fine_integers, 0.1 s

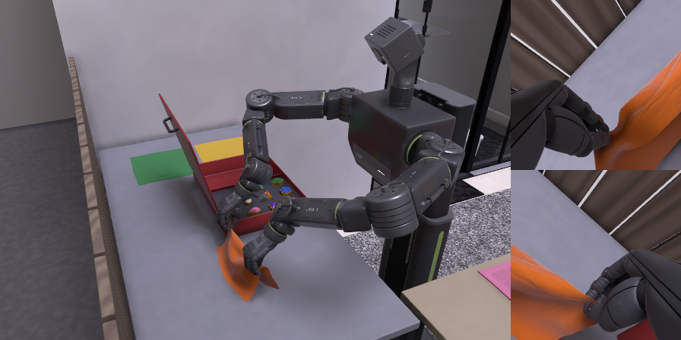R 556 -96 108, 1 0 -100, 100 -8 1, 0, tips 13 35 102, 17 47 104, 4 48 104, -11 45 102, -23 46 92. L 552 101 107, 1 0 -100, -100 8 -1, 0, tips 14 -35 104, 17 -43 106, 4 -40 106, -11 -39 102, -23 -40 92. Base. Camera 876 946 951, -31 -80 -51, -93 37 -2
55615,-9628,10835,23010,21331,123,1,1283,3513,10215,1701,4725,10396,387,4823,10415,-1080,4532,10249,-2315,4608,9211,55189,10121,10748,-21259,23019,-35,0,1358,-3456,10420,1723,-4342,10565,379,-4036,10571,-1091,-3853,10178,-2278,-3982,9184,0,0,0

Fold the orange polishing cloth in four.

56136,-9735,13379,22952,21278,86,0,1318,3795,10118,1691,4517,10318,386,4794,10373,-1081,4523,10248,-2309,4604,9212,56013,10098,13194,-21253,23017,-29,0,1562,-5628,9403,1617,-2997,9963,416,-3297,10160,-1088,-3837,10169,-2268,-3979,9184,9,17,0
